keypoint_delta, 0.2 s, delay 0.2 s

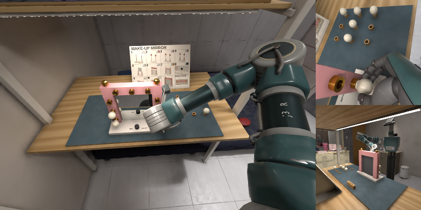R 3 460 402, -45 59 67, 86 49 14, 26, tips 15 23 124, 24 64 125, 6 65 125, -10 43 55, -22 41 51. Base. Head -17 45. Camera 592, 0 71 71, 100 0 0

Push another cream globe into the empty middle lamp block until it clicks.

R500500500495498499504504500t500496500i500503500m500503500r500500500l500500500 B500500500
